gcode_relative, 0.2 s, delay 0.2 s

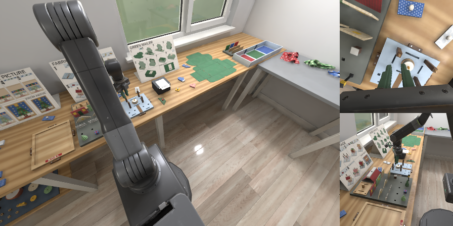R 574 -112 105, 0 0 -100, 49 -87 0, 20. Base. Camera -106 -41 706, 51 -33 -80, -54 -84 0

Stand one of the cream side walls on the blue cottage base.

G91 G1 X4.0 Y17.0 Z3.4 A-0.1 B0.0 C8.3 S20.1
